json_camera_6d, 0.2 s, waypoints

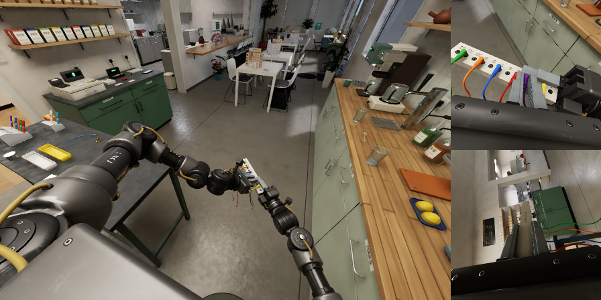R 157 149 751, -36 -62 70, 0 75 66, 19. L 128 134 719, 74 8 67, 53 56 -64, 10. Head 24 41. Camera 726, 0 -75 -66
{"right": {"position": [0.157, 0.149, 0.751], "rotation": [0.934, -0.235, 0.270, -0.004, 0.747, 0.665], "gripper": 0.019}, "left": {"position": [0.128, 0.134, 0.719], "rotation": [0.423, -0.827, -0.371, 0.527, 0.557, -0.642], "gripper": 0.010}, "head": [0.420, 0.721]}

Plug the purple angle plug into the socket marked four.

{"right": {"position": [0.157, 0.148, 0.750], "rotation": [0.934, -0.235, 0.270, -0.006, 0.744, 0.668], "gripper": 0.000}, "left": {"position": [0.125, 0.124, 0.709], "rotation": [0.432, -0.817, -0.382, 0.497, 0.569, -0.655], "gripper": 0.010}, "head": [0.420, 0.721]}
